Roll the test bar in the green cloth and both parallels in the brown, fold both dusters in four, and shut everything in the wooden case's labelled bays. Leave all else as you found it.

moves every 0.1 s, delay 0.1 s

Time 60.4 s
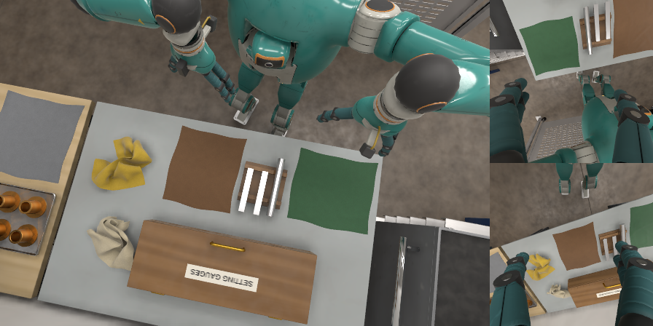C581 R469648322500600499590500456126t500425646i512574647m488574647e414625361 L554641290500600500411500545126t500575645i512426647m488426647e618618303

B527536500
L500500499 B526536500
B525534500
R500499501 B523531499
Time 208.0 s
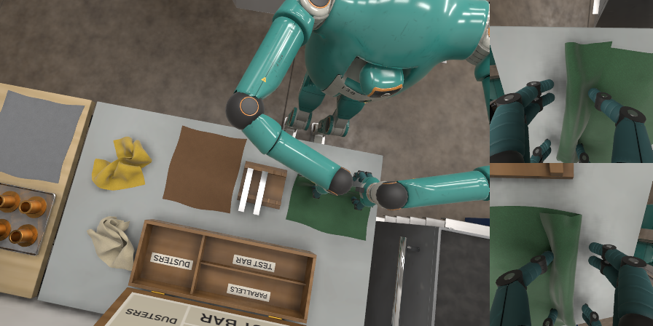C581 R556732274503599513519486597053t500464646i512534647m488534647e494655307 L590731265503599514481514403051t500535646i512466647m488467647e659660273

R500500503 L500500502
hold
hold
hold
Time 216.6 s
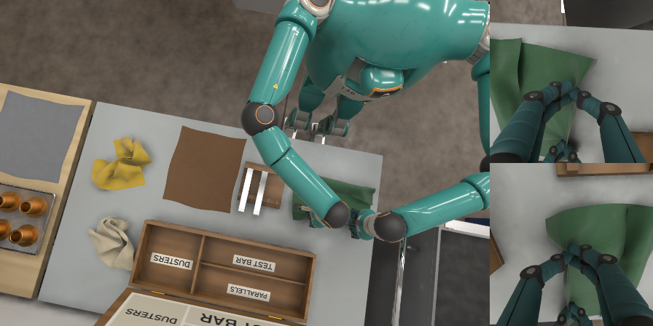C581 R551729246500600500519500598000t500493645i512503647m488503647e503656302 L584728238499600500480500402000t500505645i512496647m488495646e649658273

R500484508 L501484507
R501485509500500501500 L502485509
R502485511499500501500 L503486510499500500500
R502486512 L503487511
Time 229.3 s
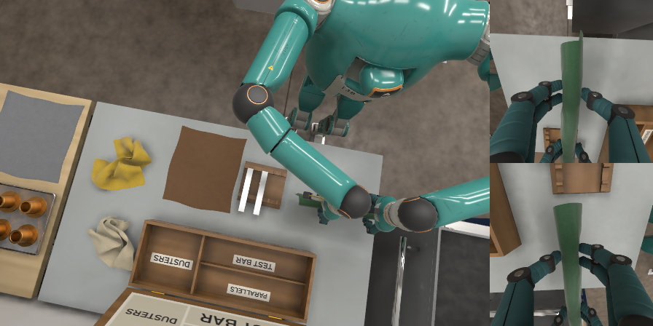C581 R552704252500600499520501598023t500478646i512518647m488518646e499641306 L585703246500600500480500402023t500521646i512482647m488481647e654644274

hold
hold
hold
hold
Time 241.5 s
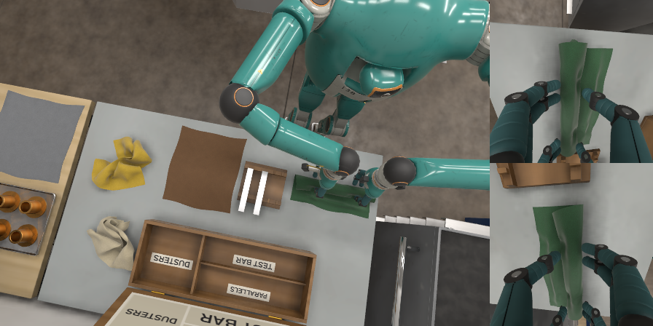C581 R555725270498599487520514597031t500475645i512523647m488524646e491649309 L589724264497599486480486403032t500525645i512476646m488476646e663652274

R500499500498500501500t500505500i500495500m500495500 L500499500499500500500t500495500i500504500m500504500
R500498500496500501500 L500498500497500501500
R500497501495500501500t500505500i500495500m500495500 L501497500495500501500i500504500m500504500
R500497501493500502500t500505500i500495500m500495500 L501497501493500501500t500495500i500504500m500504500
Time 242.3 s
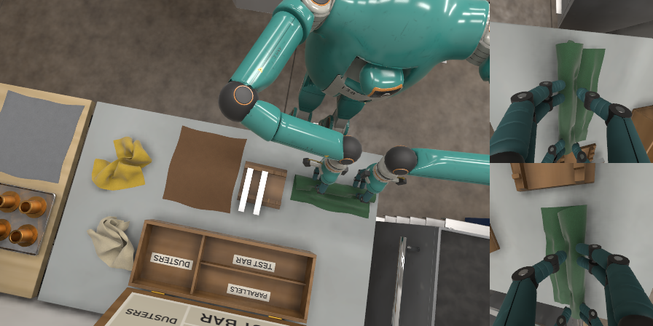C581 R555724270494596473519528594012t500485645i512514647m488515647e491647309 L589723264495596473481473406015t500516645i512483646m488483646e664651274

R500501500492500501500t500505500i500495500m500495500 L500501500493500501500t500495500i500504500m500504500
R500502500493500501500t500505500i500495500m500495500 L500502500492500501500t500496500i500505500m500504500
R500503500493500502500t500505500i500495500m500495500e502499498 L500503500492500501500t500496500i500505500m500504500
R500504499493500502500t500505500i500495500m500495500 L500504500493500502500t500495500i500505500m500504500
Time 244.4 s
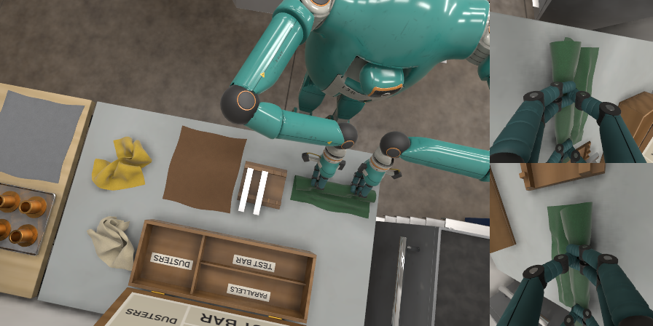C581 R555728269491587452517549585000t500500643i512500644m488501644e492651309 L589727263490587452483451414000t500502643i512499644m488498644e664654274

Lt500479487
hold
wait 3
R499503499501499500500 L500503499
R499503498 L500503498500500499500
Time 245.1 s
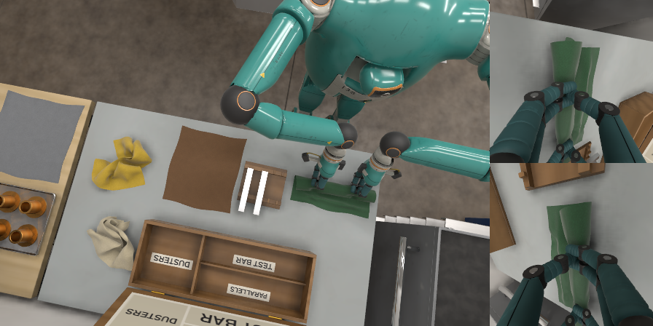C581 R555728269491587452517549585000t500500643i512500644m488500644e491651309 L589728263490587452483451414000t500500643i512500644m488499643e664655274

R499503497 L500503496
R499503496 L500503495
R499503495 L499504494m500513494
R498504494 L499504493
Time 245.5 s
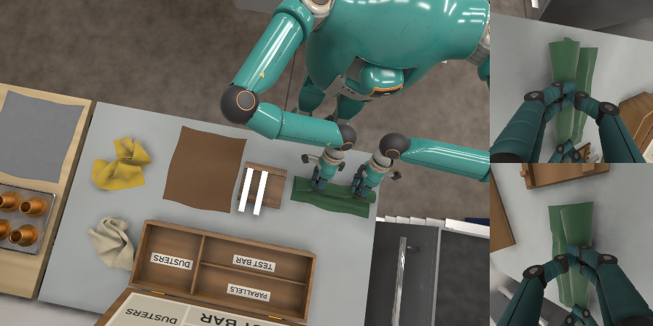C581 R555728267491587452517549586000t500500643i512500644m488500644e491651309 L589728262490587452483451414000t500500643i512500644m488499643e663655274

R498504492 L499504492
R498503492 L499504491
R498503491 L499503491
R498503491 L499503490m500513493
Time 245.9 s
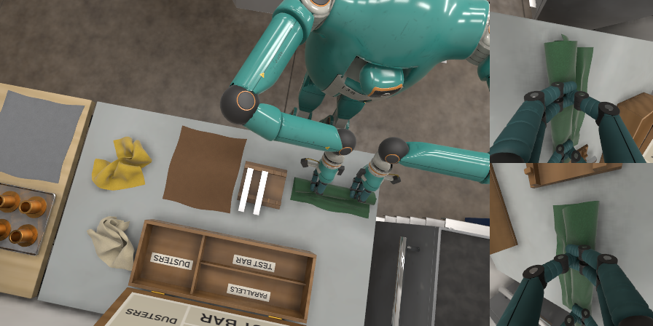C581 R554728264491587452517549586000t500500643i512500644m488500644e491651309 L588728259491587452483451414000t500500643i512500644m488499644e663655274

R498503491 L499504490
R498503491 L499504491
R498504493 L499503493
R499503495498500501500 L499503495498501500500
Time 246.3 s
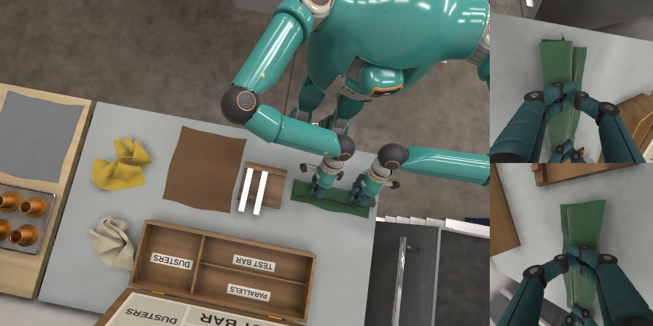C581 R554729260491588453517548586000t500500643i512500644m488501644e492651309 L587728255491587452483451414000t500500643i512500644m488499644e663655274

R499503497494500502500 L500503497494501501500
R499503499491500502500 L500504499491500502500
R499503501489500502500 L500504500489500502500
R500503501489500502500 L500504501489500502500
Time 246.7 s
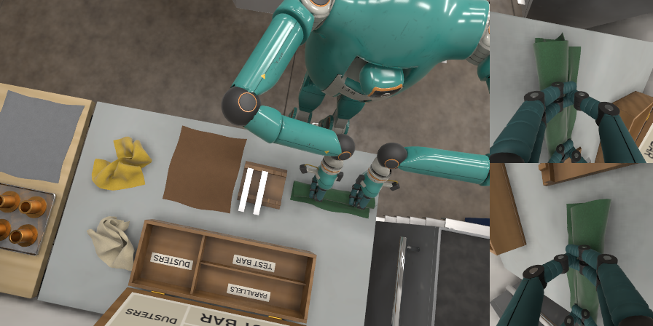C581 R553728259490584448516554583000t500500643i512500644m488500644e492652308 L587728253489584448483446417000t500500643i512500644m488500644e663656274

R500504501489500502500 L500504501489500502500
R500504501489500502500 L500504501489500502500i500514492
R500504501489500502500 L500504501489500502500
R499504500488500503500 L500504500488500502500
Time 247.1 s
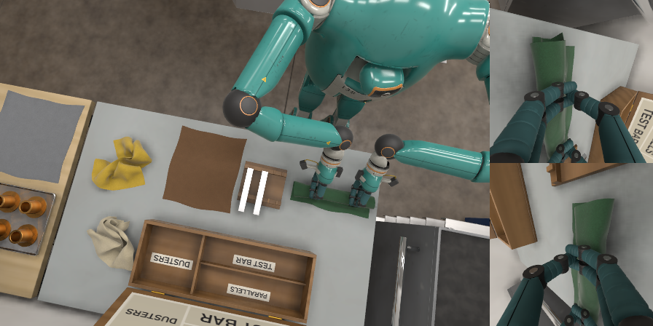C581 R553728259487573433514568572000t500500643i512499644m488500644e493655308 L587727253487573433485432428000t500500643i512500644m488500644e662659274

R499503500486501503500 L500504500486500503500
R499503499485501503500 L500504500485500503500
R499504498490500502500 L500504499490500502500
R499505496 L499505496
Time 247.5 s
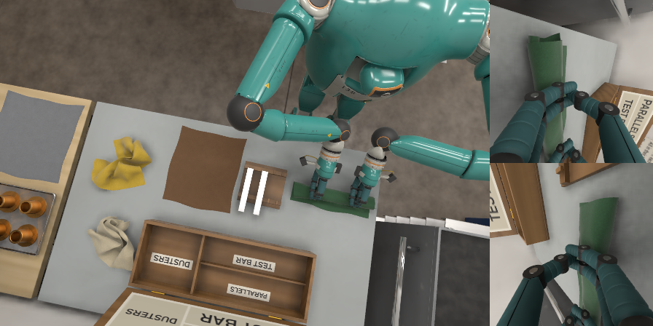C581 R553727258484558420511582557000t500500643i512499644m488500644e495660307 L587726253484558420488418443000t500500643i512500644m488500644e660665274

R498504493 L499505493499500500500
R498504492 L499504492
R498504491 L498504491
R498504490 L498504490
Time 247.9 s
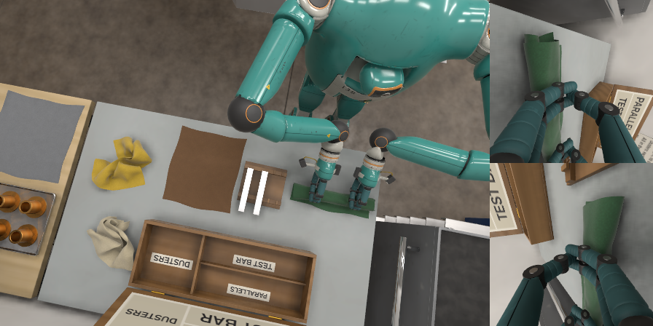C581 R553727256484555418511583554000t500500643i512499644m488500644e495661307 L586726250484555418489416446000t500500643i512500644m488501644e660665274

R498504490 L498504490
R498504491 L499504491
R498504491 L499504491
R498504490 L498504490
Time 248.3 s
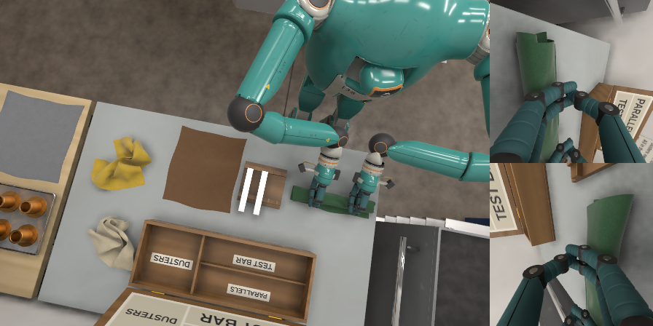C581 R552727252484555418510583554000t500500643i512500644m488500644e495660307 L585726246484555418489416446000t500500643i512500644m488500644e660664274

R497504490 L498504490
R498504491m500486492 L498504491
R498504492 L499504491
R498504493 L499505492
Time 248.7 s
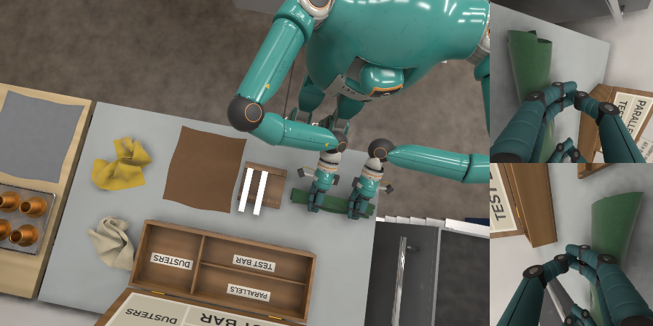C581 R551727248484556418511583554000t500500643i512500644m488500644e495660307 L585726242484555418489416446000t500500643i512500644m488500644e660664274

R498505494 L499504494
L500504497
R499504499
L500505499
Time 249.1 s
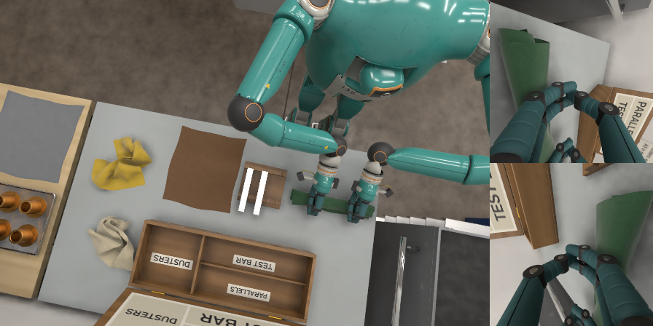C581 R551727246484556418511583555000t500500643i512500644m488500644e495660307 L584726240484555418489417446000t500500643i512500644m488500644e660664274

hold
hold
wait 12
L501504500
R500500500501500500500 L501500500501500499500
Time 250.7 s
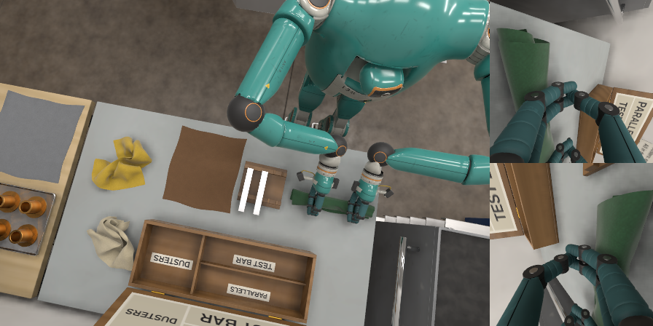C581 R551727246484556418511583555000t500500643i512500644m488500644e495660307 L584726240484555418489417446000t500500643i512500644m488500644e660664274

R500496502503500500500 L501496501504500499500
R500494503505500499500 L500494503506500499500
R501494505508500498500 L501494505509500499500i500515492
R502497508511500498500 L502497507511500498500
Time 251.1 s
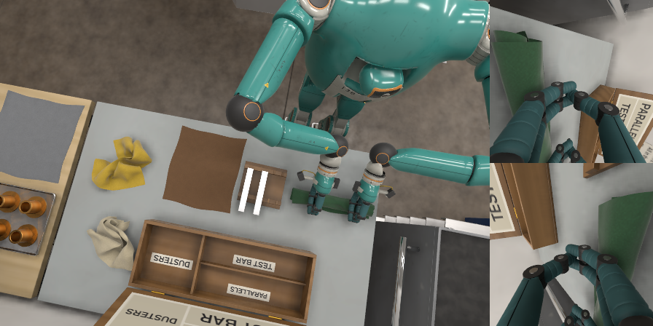C581 R551726246484559420511581557000t500500643i512500644m488500644e494657307 L584725240484559421488419442000t500500643i512499644m488499644e661662274

R502499510512500498500 L502499509512500498500
R502501510512500498500 L502501511512500497500t500483489i500514492m500512493
R502501511512500498500t500512494i500491496m500492496 L502501511512500497500t500488492i500509495m500508496
R502502510512500498500t500506497i500496498m500496498 L502502510512500498500t500493496i500505498m500503498e501491500
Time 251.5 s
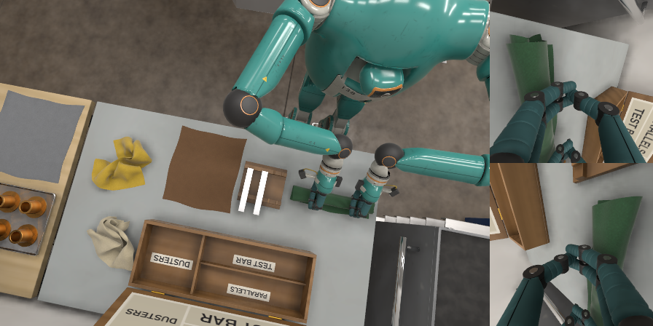C581 R551725250486572432514569571000t500500643i512500644m488500644e493653308 L585724245487573433486431429000t500500643i512499645m488499644e663657274

R502505509512500498500t500500499i500501500m500501500 L502504508512500498500t500499499i500501500m500499500
R501507508511500498500t500497501i500503501m500503501 L502507507511500498500t500503500i500497501m500496501
R501507506509500498500 L501508506509500498500t500503500m500496501
R501507504507500499500t500498500i500501500 L501507505506500498500
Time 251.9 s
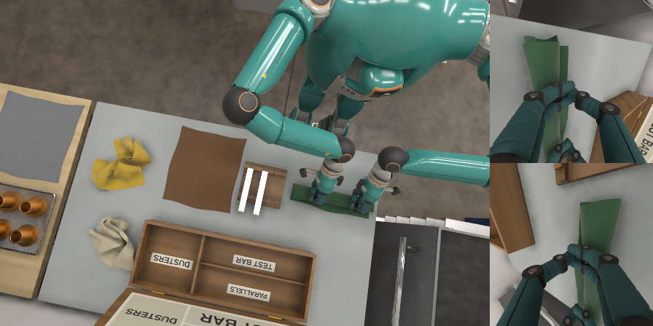C581 R552726255489583445516556581000t500498643i512503646m488503646e492650308 L586725249489583446483445418000t500502643i512497646m488497645e663655274

R501506503505500499500t500503498i500497499m500497499 L500505503504500499500t500501500m500498501
Rt500512493i500490495m500490495 L500504502503500500500t500492496i500506497m500505498
Rt500521487i500483491m500484491 L500503501t500483490i500513493m500513494
Ri500484491m500484491 Lt500478487i500516491m500515492
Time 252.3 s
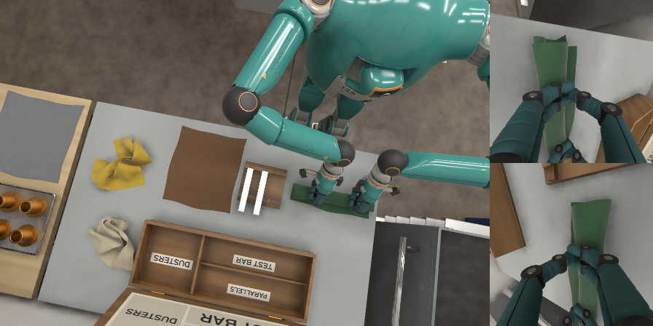C581 R553728256490587451517550585000t500498643i512502645m488502645e492651308 L586727251490587452483451415000t500503643i512497645m488496645e663655274

hold
Ri500485491 Li500515492
Rt500519488i500484491m500485492 Lm500514492
R500502500501500500500 Lt500481489i500516492m500515492
L500502499
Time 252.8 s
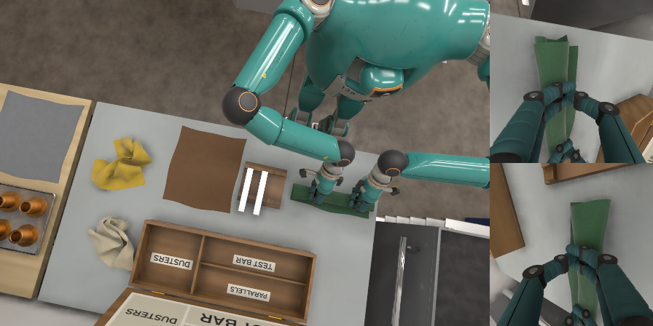C581 R553728256490587452517549585000t500500642i512500644m488501644e492651308 L586728251490587452483451414000t500499642i512499644m488498644e663655274

R499502500 L500503499
R499503500 L500504500
L500504500
R500504501
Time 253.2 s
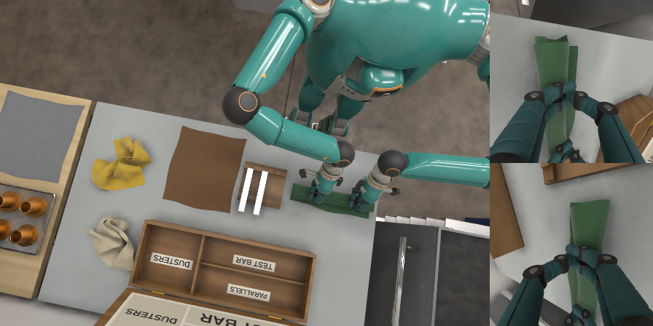C581 R553729256490587452517549586000t500500642i512499644m488500644e492651308 L586728251490587452483451414000t500499643i512499645m488499644e663655274

Rt500519488 Lt500481487
hold
hold
Ri500486492
hold
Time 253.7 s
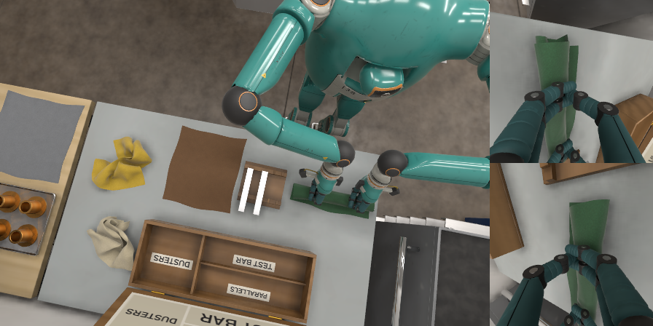C581 R553729257490587452517549586000t500500642i512499644m488500644e492651308 L586728251490587453483451414000t500499643i512499645m488499644e663655274

hold
R499503499 L500504499499499499500
L500504498
R499503498501501499500 L500504497
R499504496 L499504496
R499504495500500500500 L499504494
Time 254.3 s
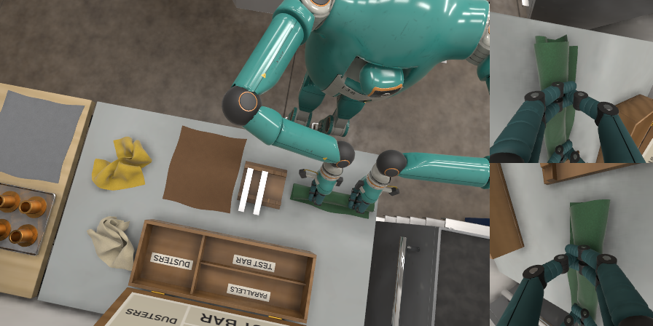C581 R553729256490587452517548586000t500500642i512499644m488500644e492651308 L586728250491587452483451414000t500499643i512499645m488499644e663655274

R499504494 L499504493
R498504493 L499504493
R498504492 L499504492
R498503491 L499504491
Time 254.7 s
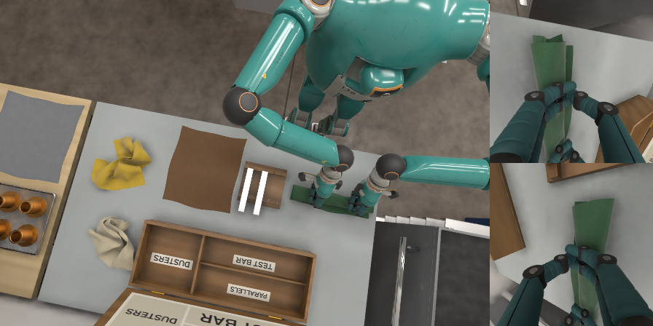C581 R552729254491588453517548586000t500500642i512499644m488500644e493651308 L586728248491587452483451414000t500499643i512499645m488499644e662656274

R498503491 L499504490
R498502491 L498503490
R499501491 L498502491
R499501491 L499502492
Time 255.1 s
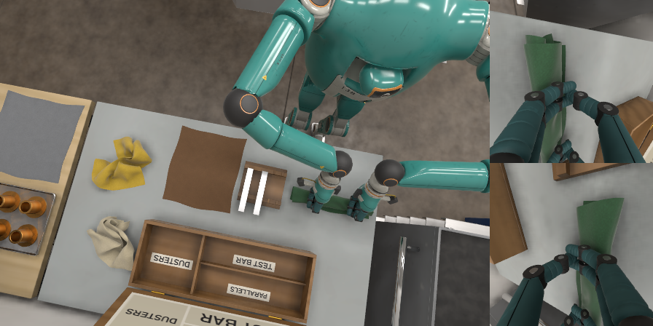C581 R551730250491588453517548586000t500500642i512500645m488500645e493652307 L585729244491587452483451414000t500499643i512499645m488498644e661656273

R499503493499500500500 L499503494499500500500
R499504496496500501500 L499503496497500501500
R500504499493500501500 L499504498493500501500
R500503500490500502500 L500504500490500502500
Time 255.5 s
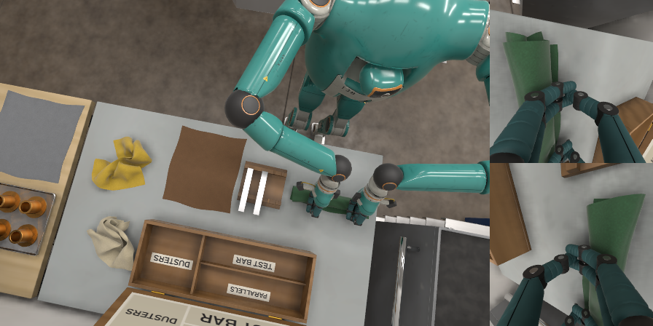C581 R551730247490587452517549585000t500500642i512500645m488500645e494653307 L584729241491587451483450415000t500499643i512499645m488498644e661657273

R499503500489501502500 L500504501489500502500
R500503500489500502500 L501504501489500502500
R500504500489500502500 L500505501489500502500
R500506501489500502500 L501506501489500502500
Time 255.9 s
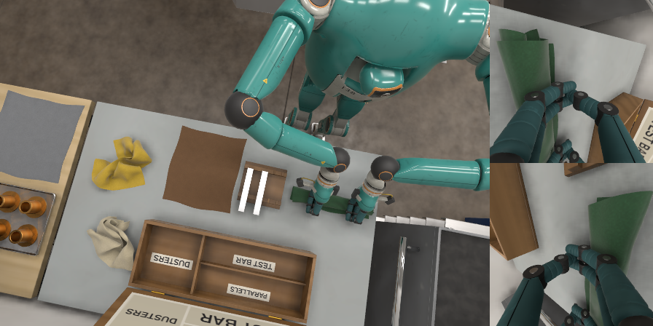C581 R551731246488578438516563576000t500500642i512500645m488500644e494655307 L584730240488577437485436424000t500499643i512499645m488499644e661660274

R500506502489500502500 L501507502489500502500
R500507501488500503500 L501508502487500502500
R499507501485500504500 L500507501484500502500
R499507500485500503500 L500507500485500502500t500480487i500515491
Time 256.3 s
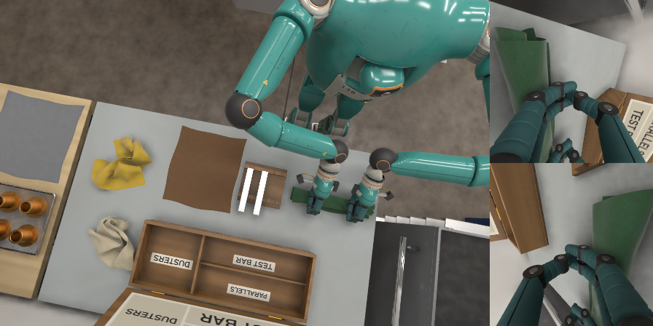C581 R551729246486566426513575565000t500500643i512499645m488499644e494659307 L584728240485565426488424436000t500499643i512500645m488501644e662663274

R499507498490501502500i500486491 L500508498490500501500
R498507495t500520487 L499507494
R498506491m500486491 L499506491m500512493
R497504490 L499504489
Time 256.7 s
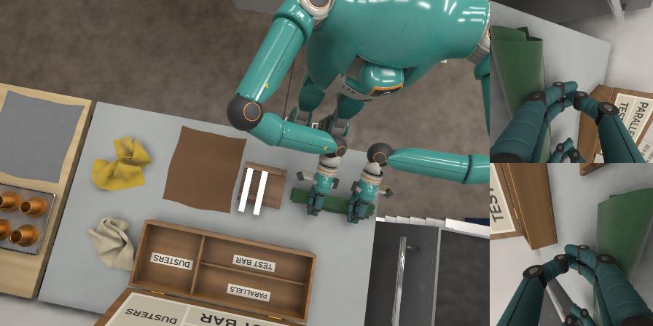C581 R551727245484557419512582555000t500500643i512498644m488499644e494661307 L584727240484556419489417445000t500499643i512501644m488502644e660664274

R497503490 L499503489
R497502490 L499502490
R498502490i500485491 L499502490
R498502491 L499502491
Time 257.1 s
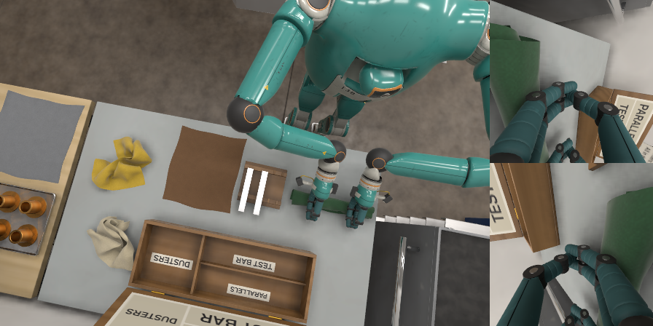C581 R550728241484556419512583555000t500500643i512499645m488499645e495662307 L583727235484555418489417446000t500499643i512500645m488501644e660665274

R498502492m500485491 L499502492m500513492
R499503494 L499503493
R499505496 L499504495
R499505498 L499504498
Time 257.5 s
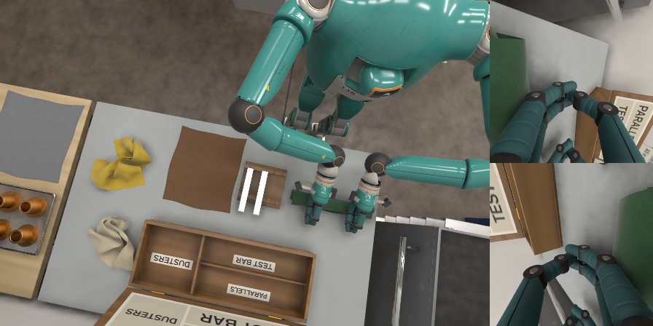C581 R549728238483555418511584554000t500500643i512499645m488500645e495662307 L583727232484554417489416447000t500499643i512500645m488500644e659665274

hold
R500502500 L500502500
hold
Lt500496498i500504498m500502499
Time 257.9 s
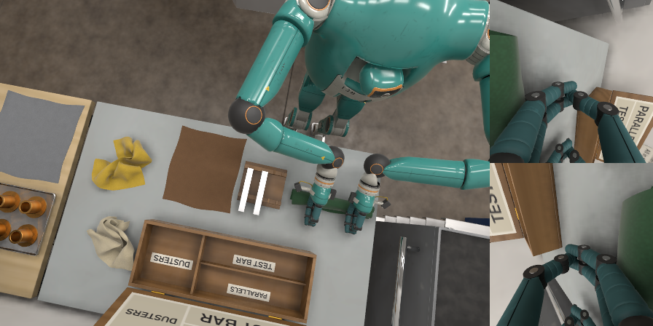C581 R549729237483555418511584553000t500500643i512499645m488500645e495663307 L582728231484554417489416447000t500499643i512500645m488500644e659666274

Lt500499499i500501499m500499500
Lt500496498i500503498m500501499
Lt500486492i500512494m500510495
Lt500479487i500518490m500516491
